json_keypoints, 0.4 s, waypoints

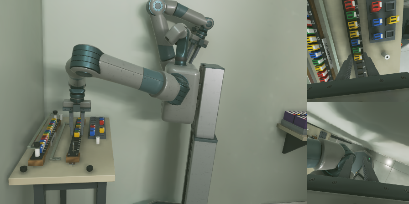R -8 -304 416, 33 -6 -94, -83 -50 -26, 30. L 536 211 52, 0 0 -100, -96 -28 0, 37. Base. Camera 107 1353 545, 5 -97 -25, -99 -8 9
{"right": {"points": [-47.2, -296.8, 529.4, 13.2, -291.1, 422.9, -28.6, -316.1, 409.8]}, "left": {"points": [535.6, 211.0, 172.1, 508.5, 202.8, 52.1, 563.0, 218.8, 52.1]}, "base": [0.0, 0.0, 0.000]}

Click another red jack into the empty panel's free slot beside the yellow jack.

{"right": {"points": [-46.7, -296.5, 529.4, 13.7, -290.8, 422.9, -28.1, -315.8, 409.8]}, "left": {"points": [529.1, 180.2, 203.5, 501.8, 172.1, 83.5, 556.3, 188.0, 83.5]}, "base": [-0.2, -0.1, 0.000]}
